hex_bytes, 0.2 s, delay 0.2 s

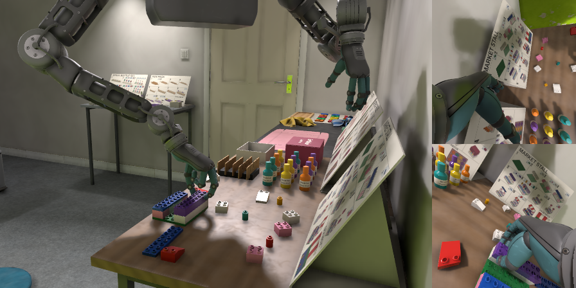R -34 343 904, 4 100 -1, 91 -4 -41, 25, tips 14 25 124, 23 66 125, 6 65 125, -10 43 56. L 347 82 998, -16 89 43, -30 -46 83, 96, tips 15 12 123, 21 -106 124, 4 -106 125, -13 -107 122. Base. Camera 390, 0 22 97, 100 -2 0

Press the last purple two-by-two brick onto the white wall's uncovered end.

7FA8217A3800800800E42800800800800800800800800800800800800800800800800800800000800800800800800800800800800800800800800800800
